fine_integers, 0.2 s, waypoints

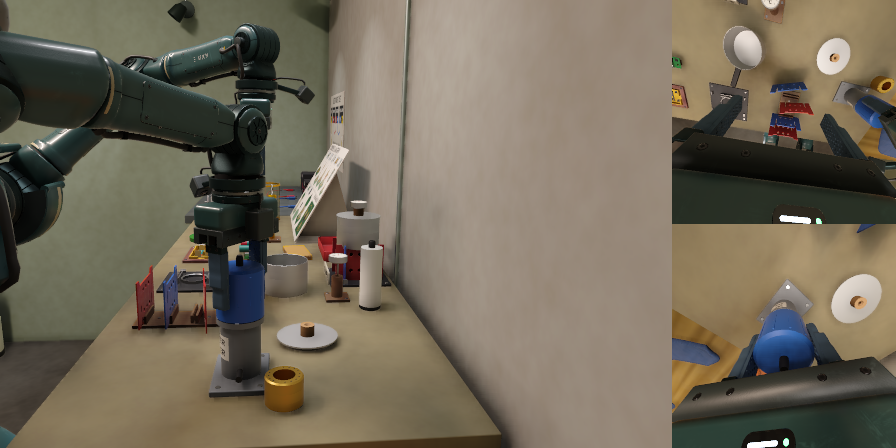R 483 -88 960, 0 -1 -100, 58 81 0, 61. L 495 154 1093, 0 0 -100, 0 -100 0, 110. Base. Camera 541 -732 1181, 10 98 -20, 99 -10 2
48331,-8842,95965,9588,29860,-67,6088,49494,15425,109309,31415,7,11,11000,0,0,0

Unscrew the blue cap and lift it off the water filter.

48363,-8825,95989,2146,31364,-51,5102,49495,15433,109305,31414,7,8,11000,14,-2,0
